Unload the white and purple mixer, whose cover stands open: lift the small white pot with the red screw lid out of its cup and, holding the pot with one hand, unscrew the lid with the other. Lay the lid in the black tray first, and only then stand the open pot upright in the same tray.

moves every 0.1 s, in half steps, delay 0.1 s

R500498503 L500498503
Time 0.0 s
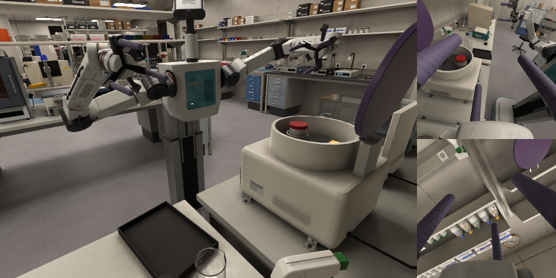C522 R462513397575515435559530575116e353565483 L596511484426518435435460564116e613505618

R514500506501500499500 L486506496
R536502511504500496500 L465520488
R563506514513502496500 L445534480
R585512518524504500500 L427544472
R594514521531506505500 L422548470500500503500
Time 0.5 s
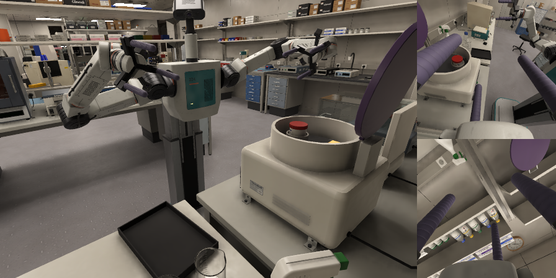C522 R475515399574520436560521577116e355556476 L585518479426518436435459564116e613504617

R587514522535508506500 L425546473
R580514520535508506500 L431542476
R574512520535508506500 L432538478499502501500
R572514521536510508500 L433538479
R571514520535512509500 L435538478501502501500
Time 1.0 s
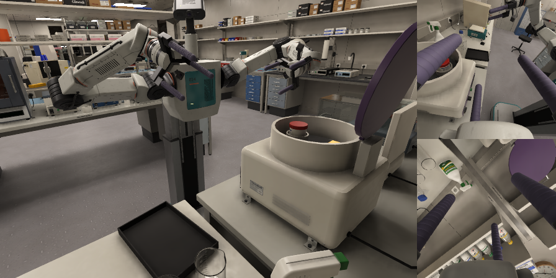C522 R498519403567546442566498575116e367529458 L565530471425516436436459565116e615503609

R571512520536514511500e578408452 L435538478
R570512521538514512500 L432538478
R571514523538516512500 L431540476500500503500
R570510521536518511500 L432540475
R568510520535520512460 L432540475
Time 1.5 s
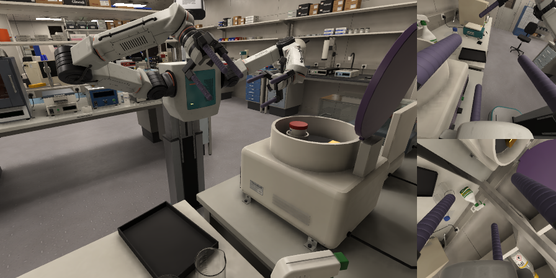C522 R518523408553571454578481560116e390505448 L547542464424515437438457565116e617505596

R568512520535522515500e612444475 L429540472500498503500e513536440
R568512522536522516500e620454479 L430542469500498503479
R571514523534522518500e624470480 L431542468500498503500
R574514523532524517500e631486482 L431542468500496503500e507550430
R571518523529526517500e628488493 L435542467500496503500e505560434
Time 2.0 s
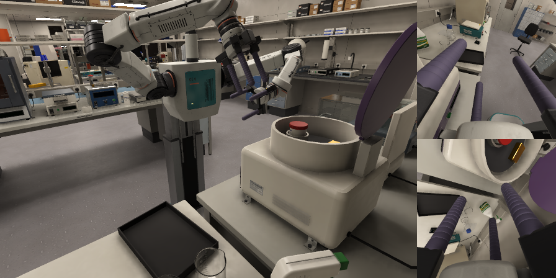C522 R538528413531591472592479534076e423494442 L527554455424514436438455564095e619515579

R565520522526524517500 L441538467499494501500e504572438
R561520521522522515500 L445534469499494501500
R555522520519520515500 L449532470500494503500
R551524519516518512500 L454530469500492503500
R549526516515518511500 L455530468499492501500
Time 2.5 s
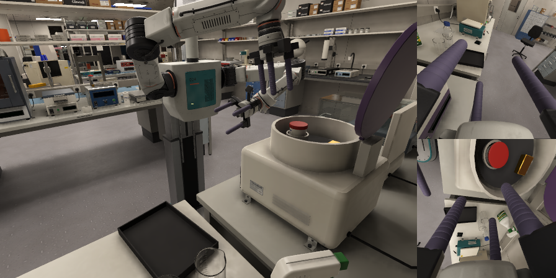C522 R557535419511599490599490508076e453491445 L511565445427513432435454561095e619537564

R546528513513516512500 L457532466499492501500
R546532513511514512500 L458532465500492503500
R546534515509514510500 L460532464500490503500e468596461
R545534514508514509500 L458532462500488503500e461594462
R539534511505512506500 L454538455498486504500e449598457
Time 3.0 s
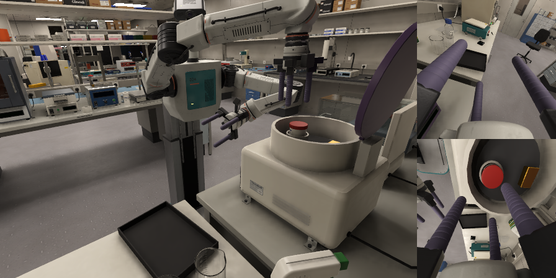C522 R569544421500600499600500494076e476496452 L500573436432512427432453556095e611563553

R533534510501510501500 L448546445498484504500e435602454
R519524507 L446552436499480501500e419610454
R504508502 L446554433499476501500e403616460
L447558432500474503500e390614470
R497496503 L450558432500472503500
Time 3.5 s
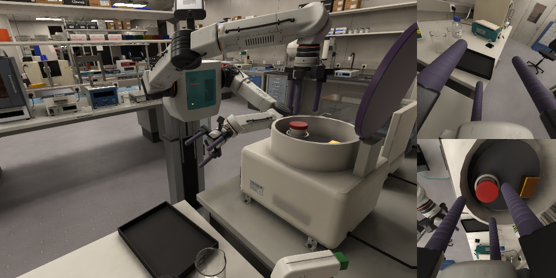C522 R574549422499600500599501490076e482500454 L486588419446510416424451543095e588592542

L457554439499474501500
L469544453499480501500
L483528472499486501500
L494512490
hold
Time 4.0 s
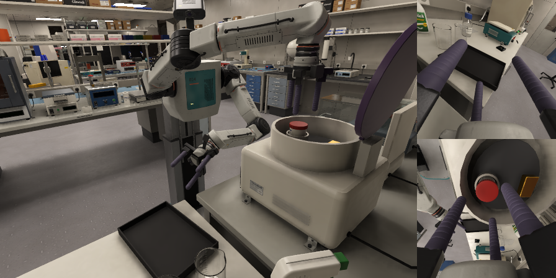C522 R574549422500600500599500490076e482500454 L478598407460509409419450531095e566607540

hold
hold
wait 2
R497496505 L498496504
hold
hold
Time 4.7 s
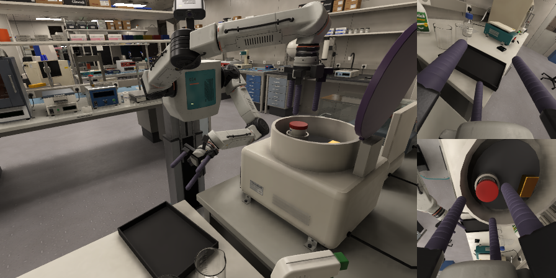C522 R574549422500600500599500490076e481499453 L478598408460508409419450531095e566608540

hold
R500516503
R501534504
R500548503
R501550501
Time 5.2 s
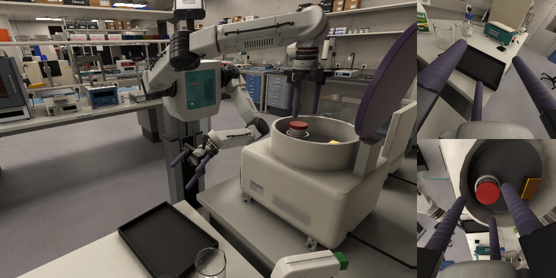C522 R574554423500600500600500490076e481502451 L478598408460509409419450531095e566607540

R500544503
R498530504
R498514504
hold
hold
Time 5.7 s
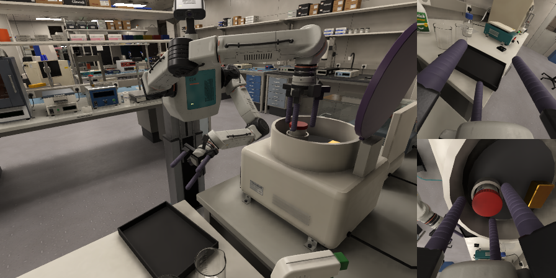C522 R574563423500600500600500490076e480506449 L478598408460509409419450531095e566608540

R500496503501500499460
R500498503501500499460
R500498503499500499460
R498498504497500500460
R498496504500500500460
